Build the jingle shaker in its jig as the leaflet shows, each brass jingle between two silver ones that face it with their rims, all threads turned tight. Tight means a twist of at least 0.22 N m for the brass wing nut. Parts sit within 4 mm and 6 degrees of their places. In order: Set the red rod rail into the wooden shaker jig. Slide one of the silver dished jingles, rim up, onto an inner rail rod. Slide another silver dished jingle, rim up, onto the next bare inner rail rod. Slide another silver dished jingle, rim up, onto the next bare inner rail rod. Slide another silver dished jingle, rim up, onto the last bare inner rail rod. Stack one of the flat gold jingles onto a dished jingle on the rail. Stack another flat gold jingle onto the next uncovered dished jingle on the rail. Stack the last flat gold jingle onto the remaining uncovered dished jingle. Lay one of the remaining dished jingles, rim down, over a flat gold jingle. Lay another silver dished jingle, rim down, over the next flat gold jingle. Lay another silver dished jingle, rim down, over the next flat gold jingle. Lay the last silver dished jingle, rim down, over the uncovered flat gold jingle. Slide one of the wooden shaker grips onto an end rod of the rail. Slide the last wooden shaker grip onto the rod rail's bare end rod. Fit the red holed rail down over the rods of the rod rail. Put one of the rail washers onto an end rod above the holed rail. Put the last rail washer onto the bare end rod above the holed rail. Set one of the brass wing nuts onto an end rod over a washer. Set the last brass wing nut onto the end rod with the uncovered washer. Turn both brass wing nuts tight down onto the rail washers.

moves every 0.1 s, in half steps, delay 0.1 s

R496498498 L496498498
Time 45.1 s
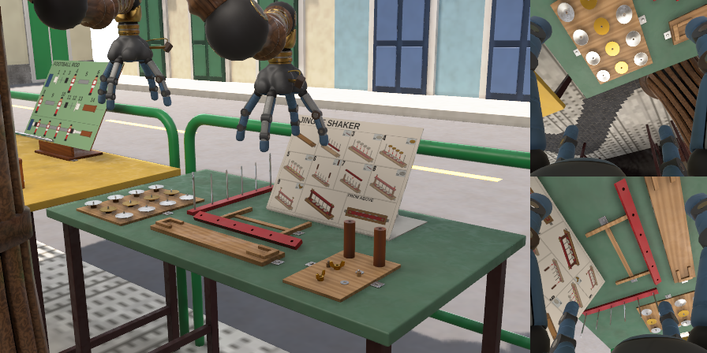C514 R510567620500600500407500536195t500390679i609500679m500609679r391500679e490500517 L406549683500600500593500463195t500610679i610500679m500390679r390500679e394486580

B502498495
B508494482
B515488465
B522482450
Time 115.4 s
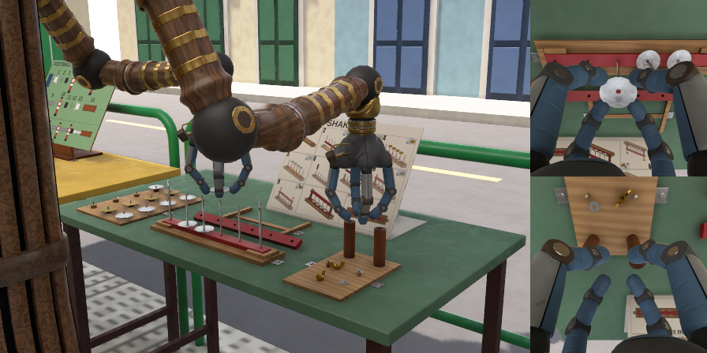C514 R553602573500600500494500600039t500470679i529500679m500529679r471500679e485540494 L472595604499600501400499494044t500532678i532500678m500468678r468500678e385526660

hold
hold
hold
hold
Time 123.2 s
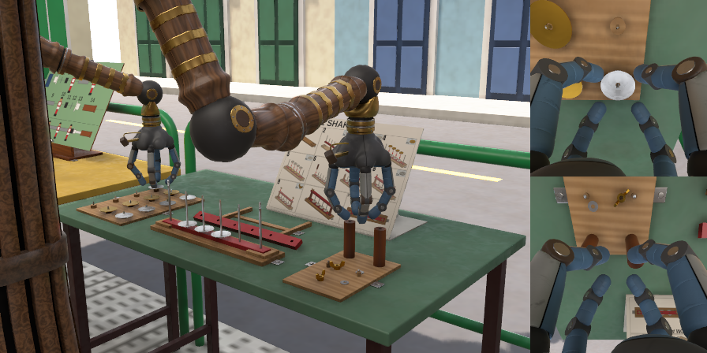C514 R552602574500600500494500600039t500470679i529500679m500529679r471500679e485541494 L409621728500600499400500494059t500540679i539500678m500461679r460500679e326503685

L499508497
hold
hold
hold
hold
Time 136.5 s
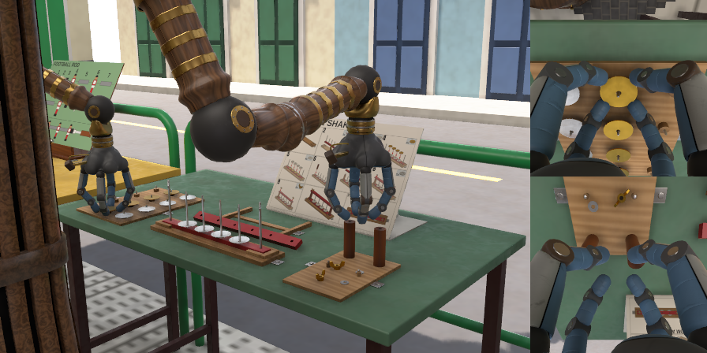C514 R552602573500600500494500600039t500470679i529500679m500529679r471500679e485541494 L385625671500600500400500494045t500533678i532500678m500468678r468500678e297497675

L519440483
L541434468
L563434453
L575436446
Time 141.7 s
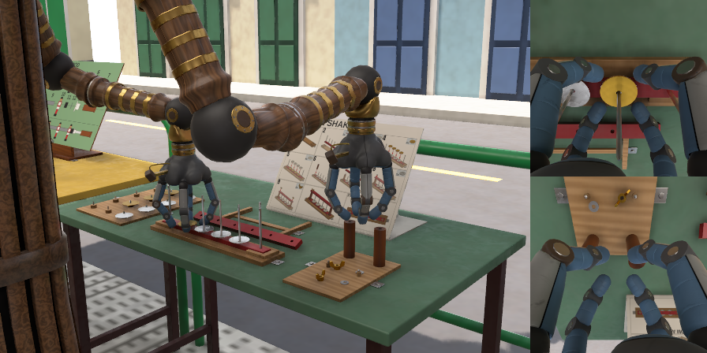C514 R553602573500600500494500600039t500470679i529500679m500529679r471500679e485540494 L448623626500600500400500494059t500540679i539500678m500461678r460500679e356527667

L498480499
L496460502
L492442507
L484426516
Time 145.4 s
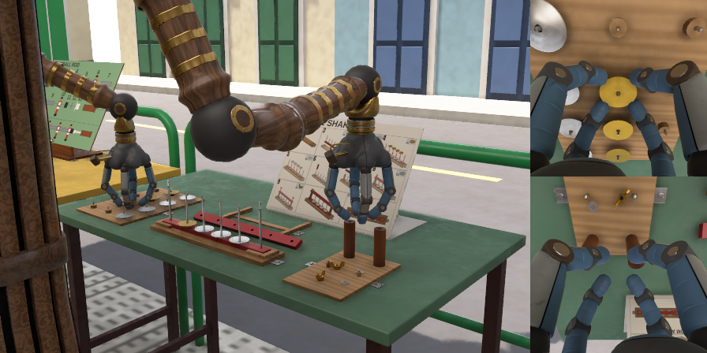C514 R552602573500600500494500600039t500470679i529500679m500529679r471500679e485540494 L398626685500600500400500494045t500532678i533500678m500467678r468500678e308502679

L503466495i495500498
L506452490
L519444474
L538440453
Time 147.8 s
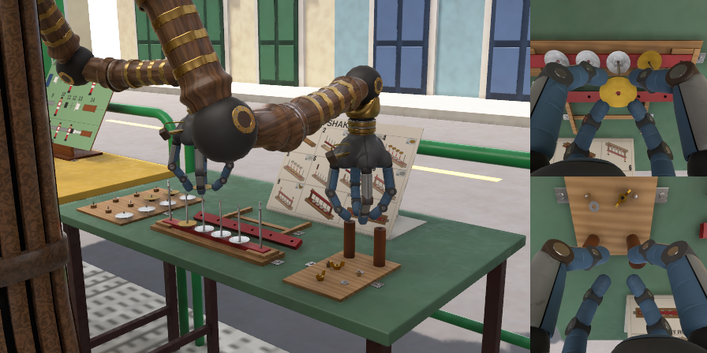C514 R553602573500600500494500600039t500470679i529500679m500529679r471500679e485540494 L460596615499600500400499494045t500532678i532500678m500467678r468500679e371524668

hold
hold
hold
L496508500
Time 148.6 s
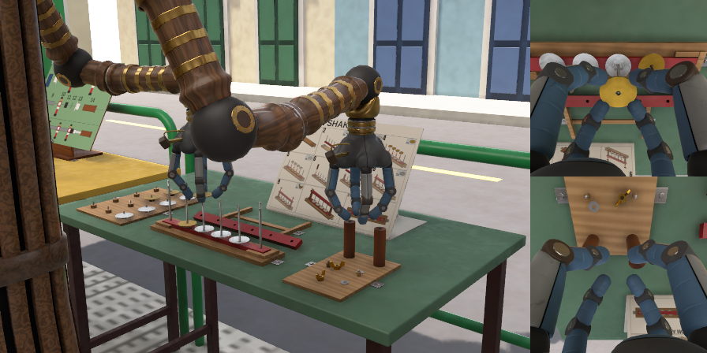C514 R553602573500600500495500600039t500470679i529500679m500529679r471500679e485540494 L460601615500600500400500494045t500532678i532500678m500467678r468500679e370525667

L497564501
L497572501
L498566499
L498550499
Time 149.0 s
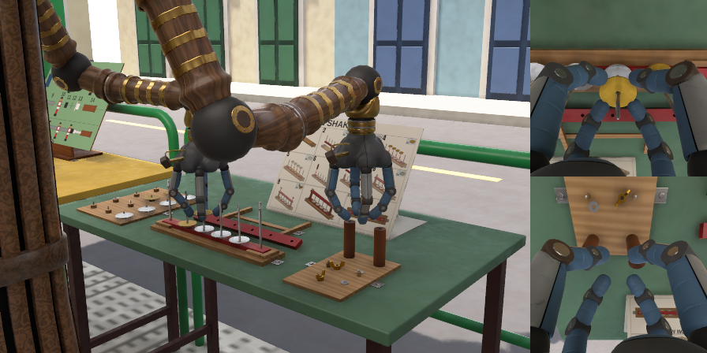C514 R553602573500600500494500600039t500470679i529500679m500529679r471500679e485540494 L460614615500600500400500494045t500532678i533500678m500467679r469500678e369528663

L497532501e505502496
L496516500
hold
hold
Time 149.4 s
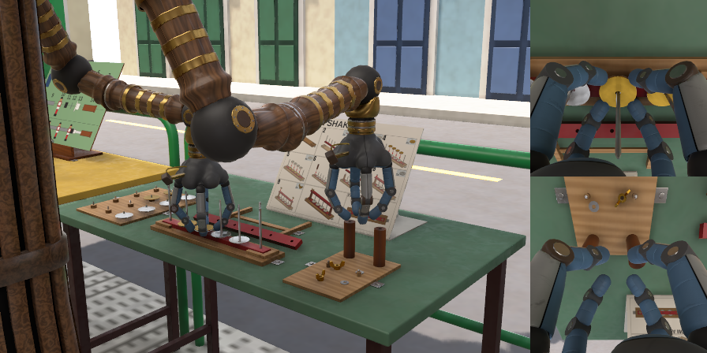C514 R553602573500600500494500600039t500470679i529500679m500529679r471500679e485540494 L460622615500600500400500494045t500531678i533500678m500467679r469500678e370529662

Lt500498500i496500499m500503499r503500499
Lt500499500i499500500m500501500r501500500
Lt500501500i501500500m500499500r499500500
Li501500500m500499500r499500500
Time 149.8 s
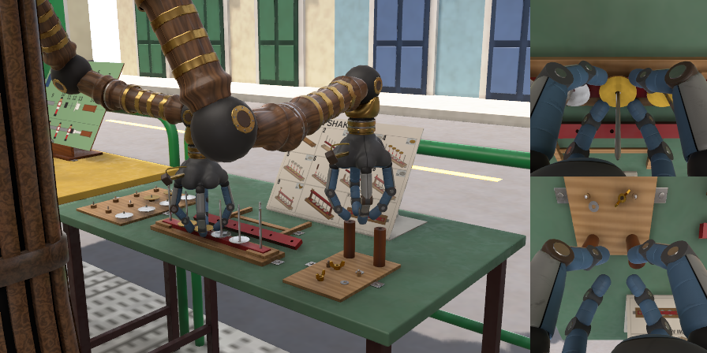C514 R553602573500600500494500600039t500470679i529500679m500529679r471500679e485540494 L460622615500600500400500494045t500532679i533500679m500467679r468500678e369529662

Lt500502500i502500500m500498500r498500500
Lt500503500i503500500m500497500r498500500
Lt500506500i505500500m500495500r495500500
Lr495500500
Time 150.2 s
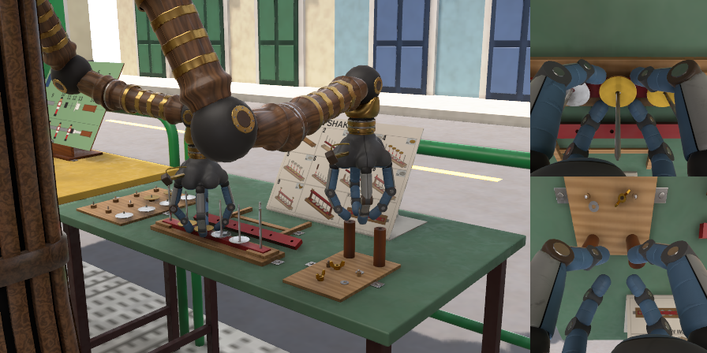C514 R553602573500600500494500600039t500470679i529500679m500529679r471500679e485540494 L460622615500600500400500494051t500535679i536500679m500464679r466500678e369529662

Lr496500500
Lr497500500
Lt500501500i501500500
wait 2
L497486501
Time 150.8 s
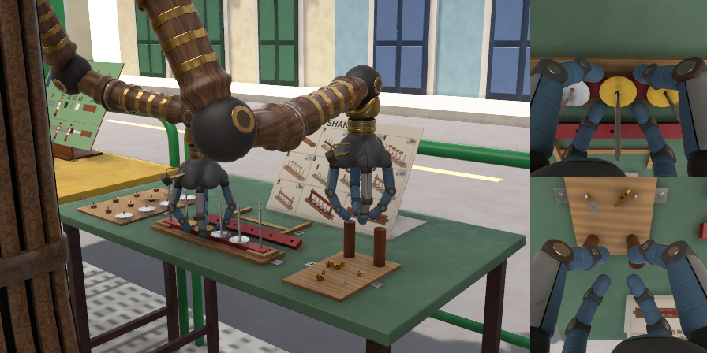C514 R553602573500600500494500600039t500470679i529500679m500529679r471500679e485540494 L460622615500600500400500494059t500540679i540500679m500461679r460500678e369529662

L497470501
L494448506
L490428513
L483412525
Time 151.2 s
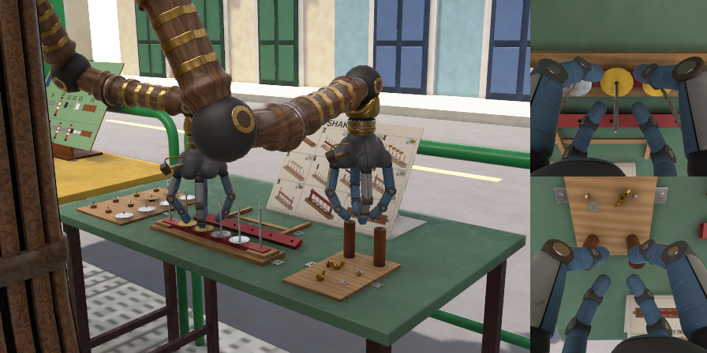C514 R553602573500600500494500600039t500470679i529500679m500529679r471500679e485540494 L460614616500600500400500494059t500540679i540500679m500461679r460500678e369528663

L477404533e482468543
L474400541
L473404542
L472420544
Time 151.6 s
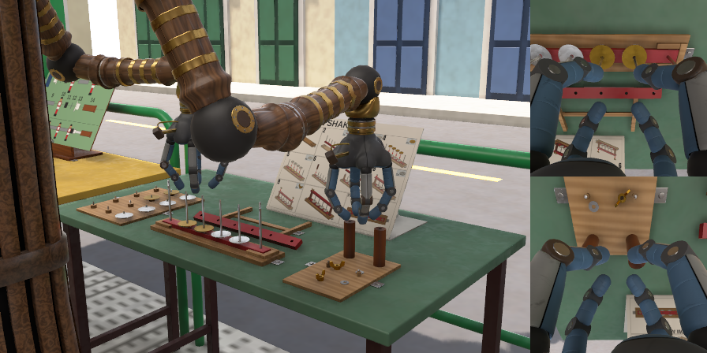C514 R553602573500600500494500600039t500470679i529500679m500529679r471500679e485540494 L455593624501600500400501494059t500540679i540500679m500461679r460500678e364522672

L471440546
L473468542
L475492539
L468512553
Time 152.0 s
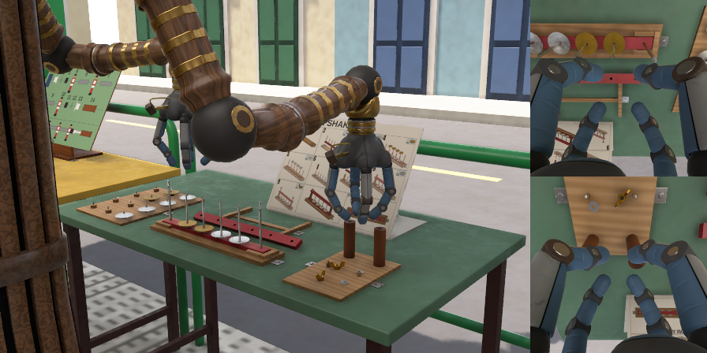C514 R553602573500600500494500600039t500470679i529500679m500529679r471500679e485540494 L450583633501600500400501494059t500540679i540500679m500461679r460500678e356516678

L458526570
L449536581e434474520
L447542585e435472518
L448544588
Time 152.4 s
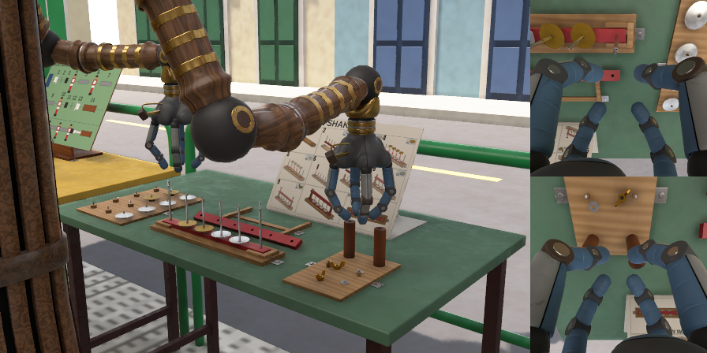C514 R553602573500600500494500600039t500470679i529500679m500529679r471500679e485541494 L441589649500600500400500494059t500540679i540500679m500461679r460500678e344512682

L448544588
L449544586
L450544584
L449542586
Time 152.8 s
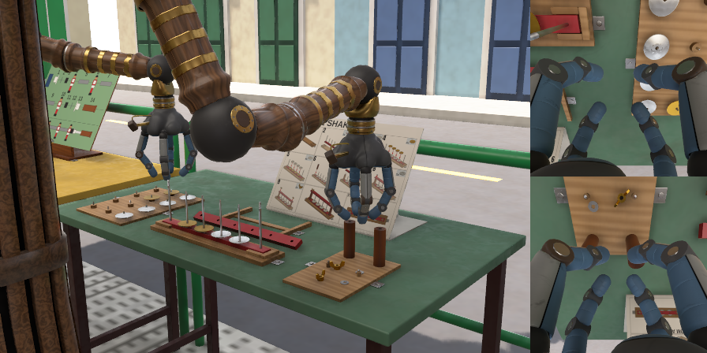C514 R553602573500600500494500600039t500470679i529500679m500529679r471500679e485541494 L430599668500600500400500494059t500540679i540500679m500461679r460500678e330507683

L449542586
L449544586
L449544586e477484503
L453548579
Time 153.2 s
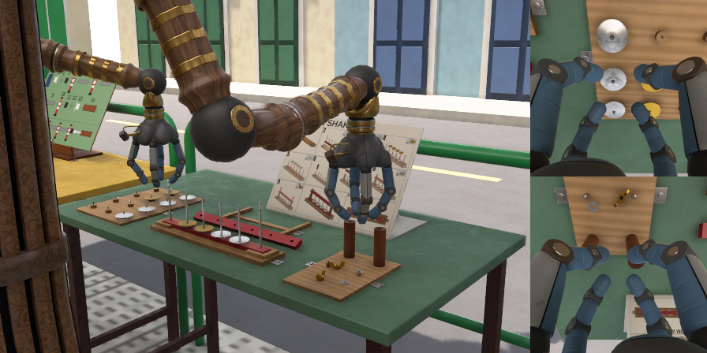C514 R552602573500600500495500600039t500470679i529500679m500529679r471500679e485541494 L418609687500600500400500494059t500540679i540500679m500461679r460500678e321504683

L458552570
L473550542
L488544516
L497536501
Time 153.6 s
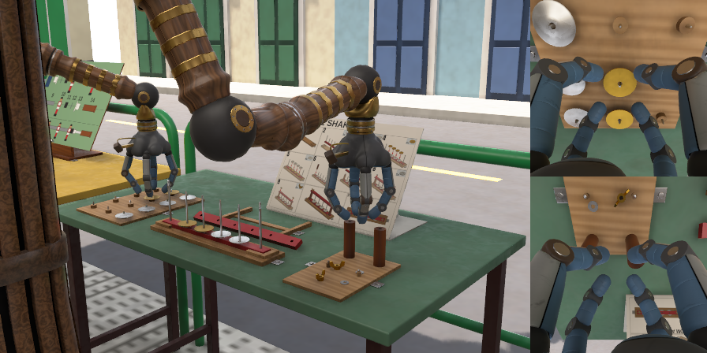C514 R552602574500600500494500600039t500470679i529500679m500529679r471500679e485540494 L411621700500600499400500494059t500540679i540500679m500461679r460500678e319503682

L499526497
L499514497
hold
hold
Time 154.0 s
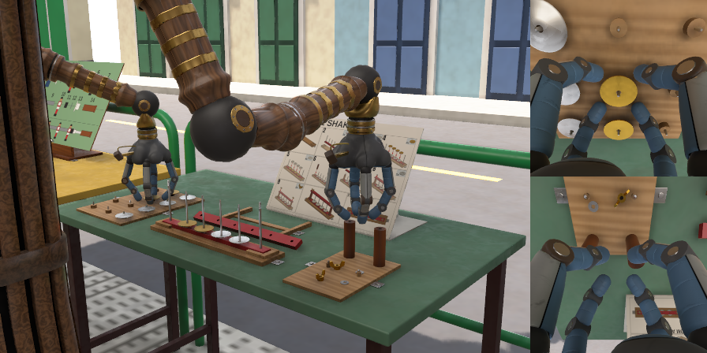C514 R553602573500600500494500600039t500470679i529500679m500529679r471500679e485540494 L411625700500600500400500494059t500540679i540500679m500461679r460500678e320506681

Lt500495500i495500500m500505500r504500500
hold
Lt500495500i495500500r504500500
Lt500496500i495500500m500504500r504500500
Lr504500500
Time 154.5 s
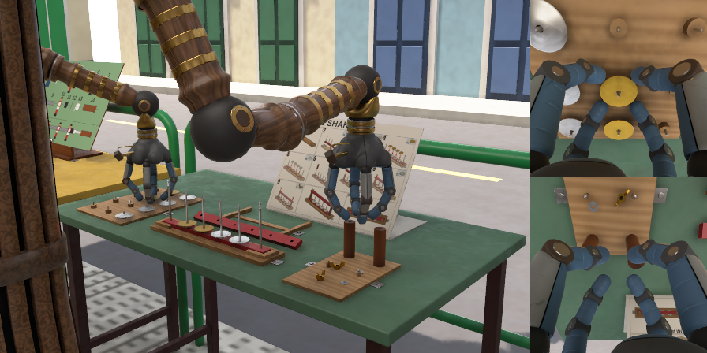C514 R552602573500600500494500600039t500470679i529500679m500529679r471500679e485540494 L411625700500600500400500494050t500535679i535500679m500465679r464500678e320506681

Li498500499m500502499r501500499
Lt500496498i494500497m500506497r505500498
Li495500498m500506498
L499494497
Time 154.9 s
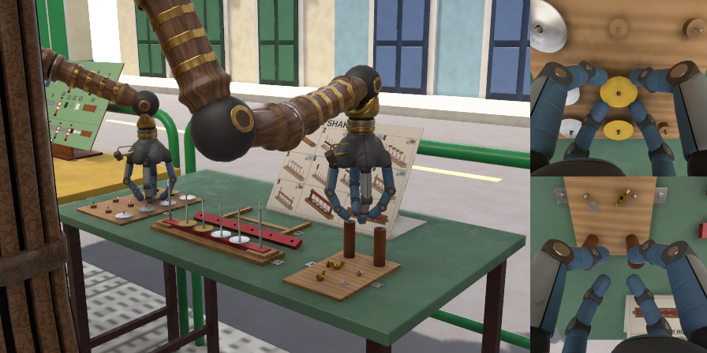C514 R552602573500600500494500600039t500470679i529500679m500529679r471500679e485540494 L411626700500600500400500494045t500533679i532500678m500468678r467500678e320506681

L499480497
L501464494
L508450486
L520446465e504484514
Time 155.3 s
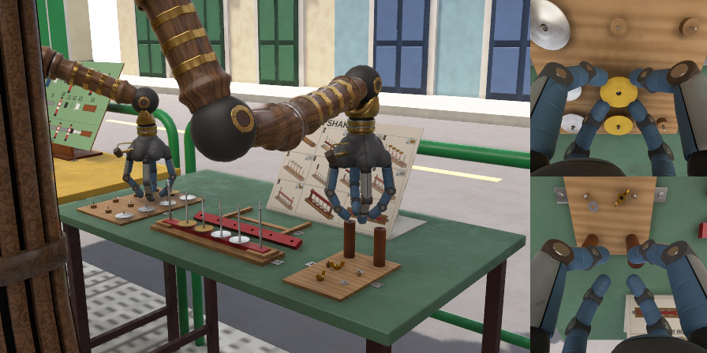C514 R553602574500600500494500600039t500470679i529500679m500529679r471500679e485540494 L411622700500600500400500494045t500532678i532500678m500468678r467500678e319505681

L536450440e516492512
L549454422
L553456415
L554458413
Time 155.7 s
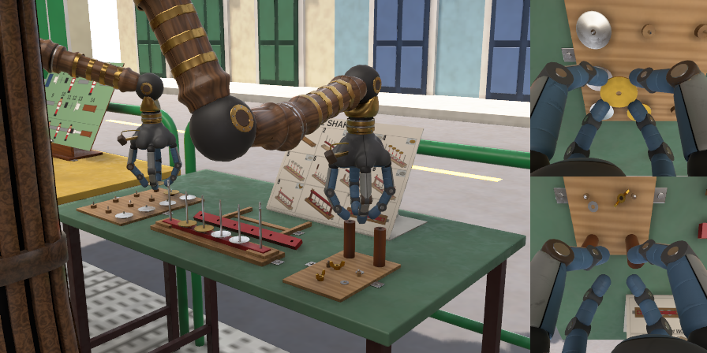C514 R552602573500600500495500600039t500470679i529500679m500529679r471500679e485540494 L418611688500600500400500494045t500532678i532500678m500468678r467500678e321503683

L553460415
L550460416
L551460414e556518502
L552462412e563518499
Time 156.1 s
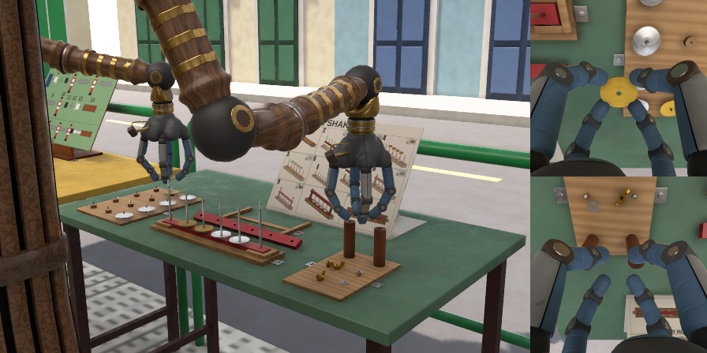C514 R553602573500600500495500600039t500470679i529500679m500529679r471500679e485540494 L430602670500600500400500494045t500532678i532500678m500468678r467500678e329507683

L553468411e567524492
L553476411e572528486
L556482410
L556488410
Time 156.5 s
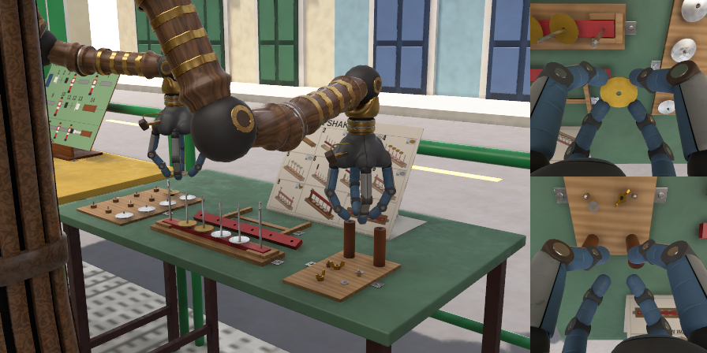C514 R553602573500600500494500600039t500470679i529500679m500529679r471500679e485541494 L442595651500600500400500494045t500532678i532500678m500468678r467500678e343512681

L554494409
L554498409
L554498409
L554498409e582522462
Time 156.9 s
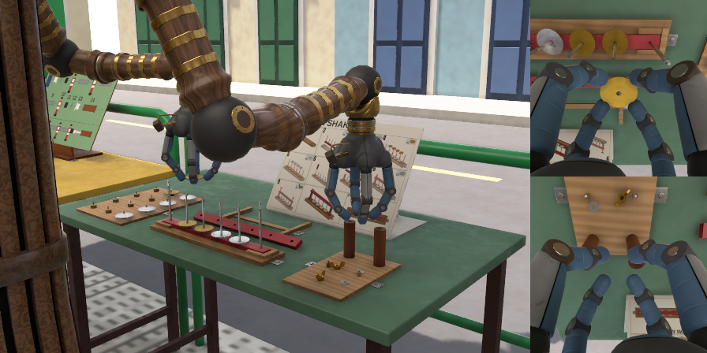C514 R553602573500600500495500600039t500470679i529500679m500529679r471500679e485541494 L455593631500600500400500494045t500532678i532500678m500468678r467500678e361519675

L555498407e583518460
L550500416e573516457
L543504425e561514459
L530512448
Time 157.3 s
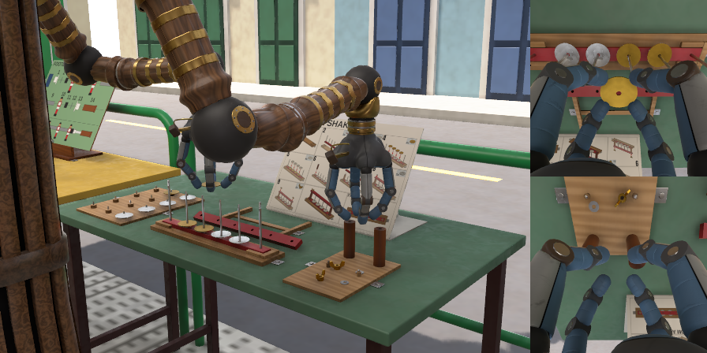C514 R553602573500600500495500600039t500470679i529500679m500529679r471500679e485541494 L468593612499600500400499494045t500532678i532500678m500468678r467500678e379524665

L512520475
L503518495
hold
hold
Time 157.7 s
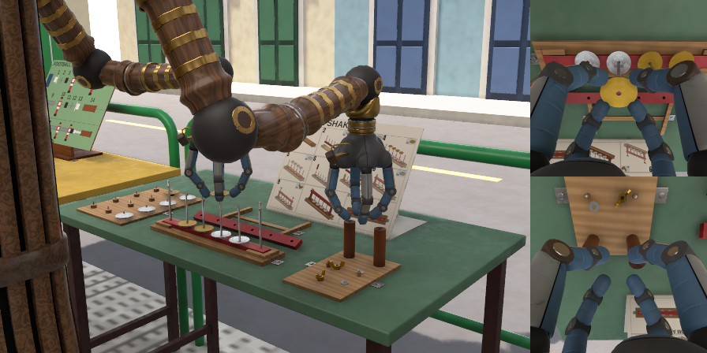C514 R553602573500600500494500600039t500470679i529500679m500529679r471500679e485541494 L472597604499600500400499494045t500532678i532500678m500468678r467500678e385526660

hold
hold
L497508498
L495518497
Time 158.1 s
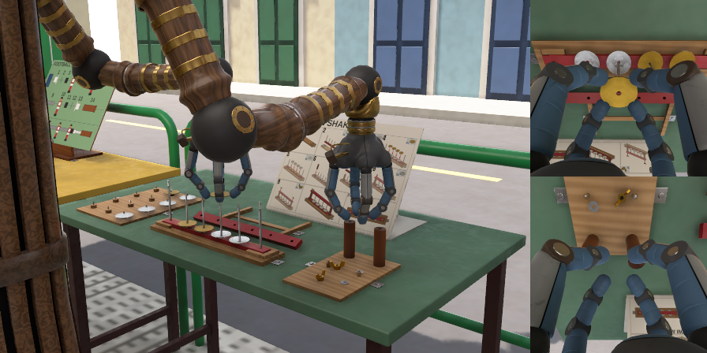C514 R553602573500600500494500600039t500470679i529500679m500529679r471500679e485541494 L472597605500600500400500494045t500532678i532500678m500468678r467500678e384526660

L496524500
L497530501
L497548501
L496564500e498508487
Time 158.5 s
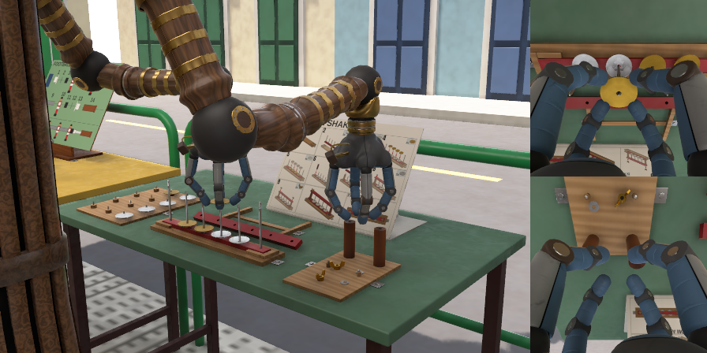C514 R553602573500600500495500600039t500470679i529500679m500529679r471500679e485541494 L472603605500600500400500494045t500532678i532500678m500468678r467500678e383527659

L496570500e499508486
L498568499e500512484
L497552498e499510486
L497532501
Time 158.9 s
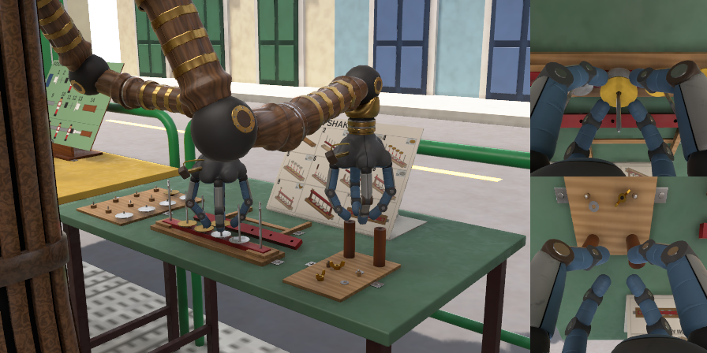C514 R553602573500600500494500600039t500470679i529500679m500529679r471500679e485541494 L472618604500600500400500494045t500532678i532500678m500468678r467500678e383530655

L497514501
hold
hold
hold
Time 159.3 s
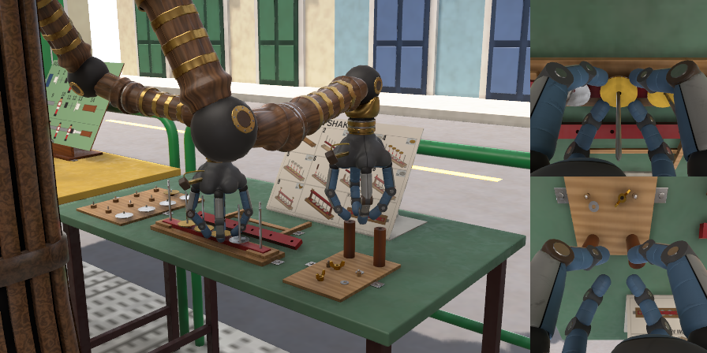C514 R553602573500600500494500600039t500470679i529500679m500529679r471500679e485540494 L472622604500600500400500494044t500532678i532500678m500468678r467500678e383530654

Lt500498500i497501499m501504498r503501499
Lt500499500i499500500m500501500r501500500
L497500501t500501500i501500500m500499500r499500500
Li501500500m500498500r499500500
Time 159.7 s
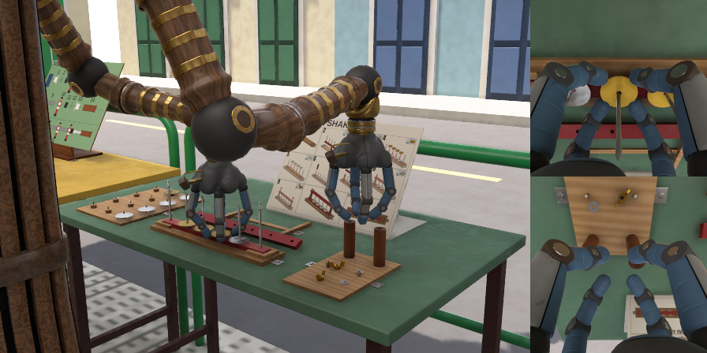C514 R553602573500600500494500600039t500470679i529500679m500529679r471500679e485540494 L472622604500600500400500494045t500533679i532500678m500468679r467500678e383530654

Lt500502500i502500500m500498500r498500500
Lt500503500i503500500m500497500r497500500
Lt500504500i504500500m500496500r496500500
Lt500504500i504500500m500495500
Li504500500r497500500
Lt500502500
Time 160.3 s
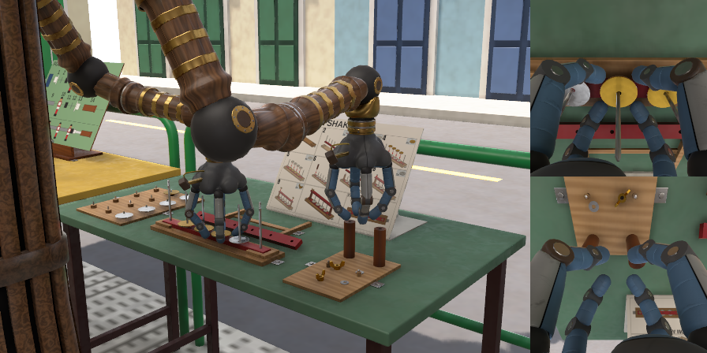C514 R553602573500600500494500600039t500470679i529500679m500529679r471500679e485540494 L472623605500600500400500494055t500538679i537500678m500463678r463500678e383530654

Lr498500500
Lr499500501
L498496499
L498476499
L497448501
L496422502
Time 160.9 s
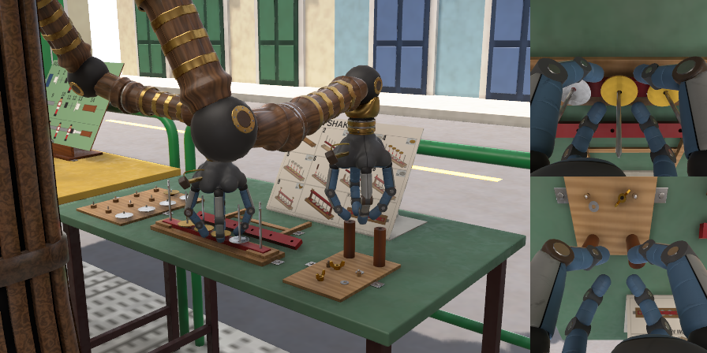C514 R553602573500600500494500600039t500470679i529500679m500529679r471500679e485540494 L472621604500600500400500494059t500540679i539500678m500461679r460500679e383530655

L494406506e506480529
L487404523e499474538
L478416543
L469448570
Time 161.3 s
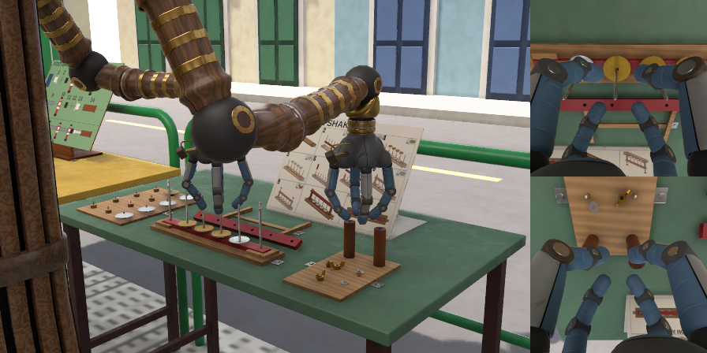C514 R553602573500600500494500600039t500470679i529500679m500529679r471500679e485541494 L471602606501600500400501494059t500540679i539500678m500461679r460500679e382526661

L458482589
L455504599e438478545
L456516597e439476541
L456520597e440476537
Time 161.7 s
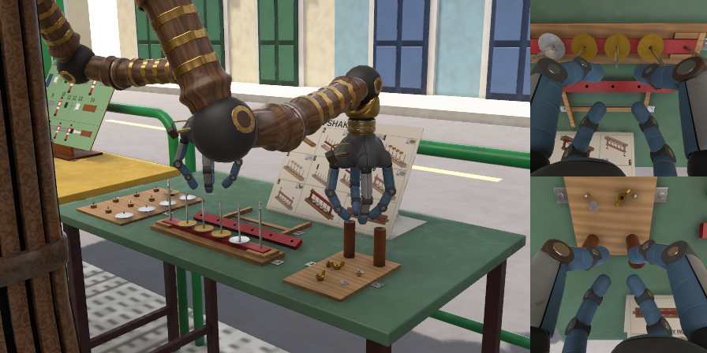C514 R553602573500600500494500600039t500470679i529500679m500529679r471500679e485540494 L463596624501600500400501494059t500540679i540500678m500461679r460500679e369522670

L454520596e440476533
L455520594
L456520597
L456520597
